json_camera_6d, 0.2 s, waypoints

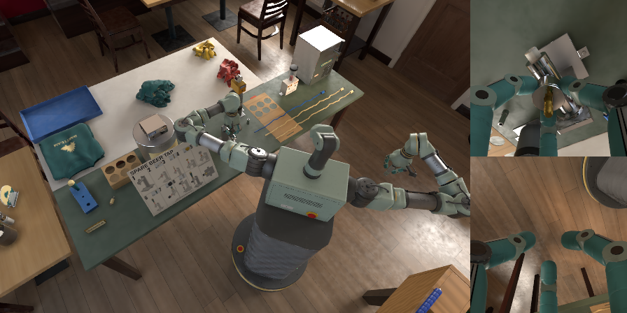R 759 68 1308, -3 54 84, -95 -27 14, 31, tips 0 -24 147, 20 12 147, -20 12 146. L -20 -147 1516, -2 53 85, -82 47 -32, 26, tips 0 21 147, 18 -11 146, -18 -11 146. Base. Camera 1385, 3 -53 -85
{"right": {"position": [0.759, 0.068, 1.308], "rotation": [-0.306, 0.798, -0.519, -0.952, -0.274, 0.140], "gripper": 0.031, "thumb": [0.000, -0.024, 0.147], "index": [0.020, 0.012, 0.147], "middle": [-0.020, 0.012, 0.146]}, "left": {"position": [-0.020, -0.147, 1.516], "rotation": [0.571, 0.702, -0.426, -0.821, 0.473, -0.320], "gripper": 0.026, "thumb": [0.000, 0.021, 0.147], "index": [0.018, -0.011, 0.146], "middle": [-0.018, -0.011, 0.146]}, "base": [0.000, 0.000, 0.000]}

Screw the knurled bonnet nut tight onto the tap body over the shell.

{"right": {"position": [0.759, 0.068, 1.308], "rotation": [-0.306, 0.798, -0.519, -0.952, -0.274, 0.140], "gripper": 0.031, "thumb": [0.000, -0.023, 0.146], "index": [0.021, 0.011, 0.146], "middle": [-0.021, 0.012, 0.146]}, "left": {"position": [-0.021, -0.147, 1.516], "rotation": [0.005, 0.844, -0.536, -1.000, -0.009, -0.023], "gripper": 0.012, "thumb": [0.000, 0.005, 0.140], "index": [0.001, 0.001, 0.136], "middle": [0.000, 0.000, 0.136]}, "base": [0.000, 0.000, 0.000]}
